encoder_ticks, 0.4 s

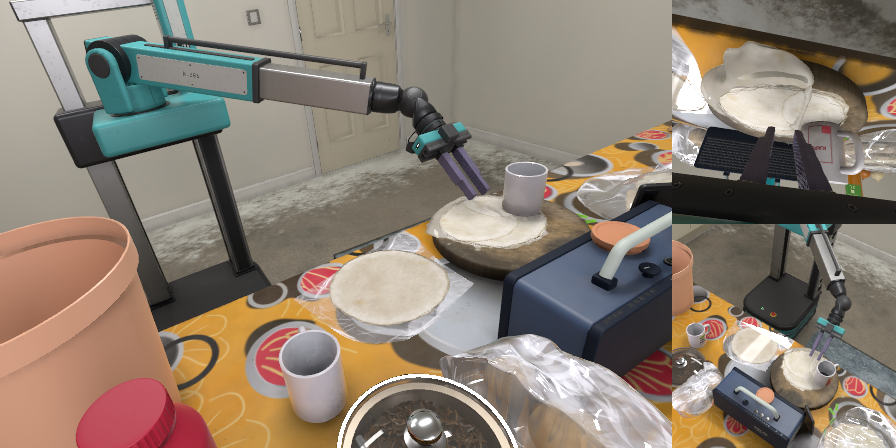R joints -50 77 258 -50 -50 -108, 748 589 834, 79 3 -62, -4 100 0, 28. Torso joints 649. Camera 1330 -21 1246, -79 35 -50, 47 87 -12
1479,2929,258,1477,1484,820,28,649

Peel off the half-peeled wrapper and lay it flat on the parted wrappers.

1478,2923,258,1471,1488,830,28,649
